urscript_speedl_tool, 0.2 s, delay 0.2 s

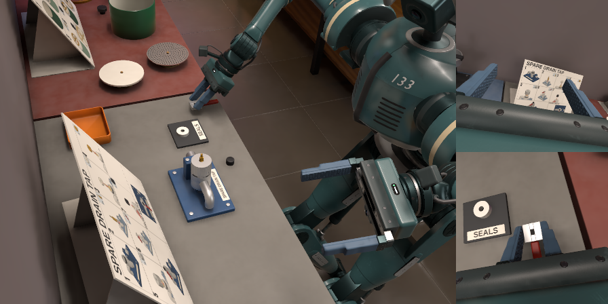R -38 900 1167, -60 76 -23, -35 1 94, 29. L 164 548 471, -98 14 -14, -17 -19 97, 110. Base. Camera 1715, 4 68 73, 100 -6 0

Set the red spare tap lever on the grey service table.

speedl(in_tool([-0.007, 0.002, 0.010, 0.00, 0.00, 0.00]), a=5) # right
rq_move(255) # right
speedl(in_tool([0.000, 0.000, 0.000, 0.00, 0.00, 0.00]), a=5) # left
rq_move(0) # left
set_base([0.000, 0.000, 0.00])
